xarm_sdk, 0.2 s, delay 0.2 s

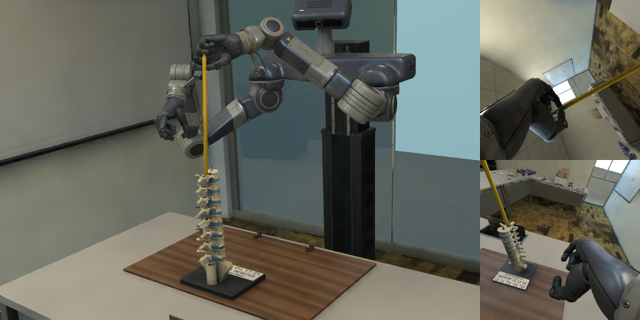R 532 -209 371, 9 42 -90, 99 -8 6, 20, tips 17 23 107, 17 71 107, 6 44 74, -10 40 66, -21 39 60. L 662 24 608, 92 31 -24, -32 95 0, 0, tips 18 -35 107, 19 -54 109, 6 -45 62, -10 -43 56, -22 -42 51. Base. Camera 1765 1023 780, -75 -61 -27, -62 78 -6
right.set_servo_cartesian([532.1, -209.2, 370.7, 176.3, -25.2, 86.9])
right.set_gripper_position(175)
right.move_thumb(16.7, 22.6, 106.7)
right.move_index(17.1, 71.1, 107.3)
right.move_middle(6.3, 43.7, 73.9)
right.move_ring(-9.8, 40.3, 66.0)
right.move_little(-21.5, 38.9, 59.9)
left.set_servo_cartesian([662.4, 23.8, 608.3, -179.4, 76.1, -160.9])
left.set_gripper_position(0)
left.move_thumb(17.8, -35.1, 106.9)
left.move_index(18.6, -54.4, 108.9)
left.move_middle(6.2, -45.2, 62.4)
left.move_ring(-10.0, -42.8, 55.9)
left.move_little(-22.2, -41.7, 51.3)
base.move(0.0, 0.0, 0.0)

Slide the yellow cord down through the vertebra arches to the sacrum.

right.set_servo_cartesian([532.2, -209.4, 370.6, 176.3, -25.1, 86.9])
right.set_gripper_position(177)
right.move_thumb(16.8, 22.5, 106.7)
right.move_index(17.1, 71.3, 107.4)
right.move_middle(6.3, 43.8, 74.1)
right.move_ring(-9.8, 40.5, 65.9)
right.move_little(-21.3, 38.9, 59.9)
left.set_servo_cartesian([663.6, 22.1, 592.8, -179.3, 76.1, -160.8])
left.set_gripper_position(1)
left.move_thumb(18.3, -40.0, 103.9)
left.move_index(19.5, -49.3, 106.3)
left.move_middle(6.1, -45.2, 62.8)
left.move_ring(-10.0, -42.9, 55.6)
left.move_little(-21.2, -41.1, 52.3)
base.move(-0.2, -0.2, 0.0)
